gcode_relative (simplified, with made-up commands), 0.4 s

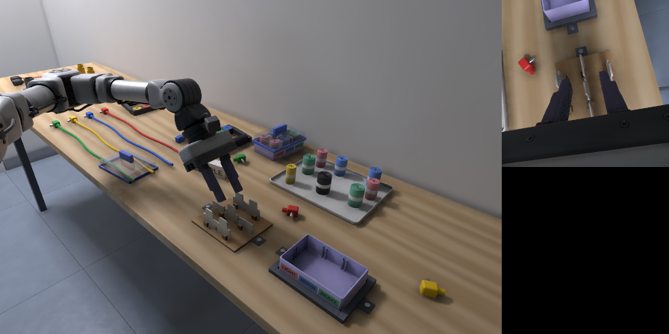R 548 -295 90, -13 -60 -79, -98 22 -1, 38. Base. Camera 67 -637 499, 74 44 -51, 52 -85 1

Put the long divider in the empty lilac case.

G91 G1 X4.8 Y-4.1 Z-29.5 A0.0 B0.0 C0.0 S22.6
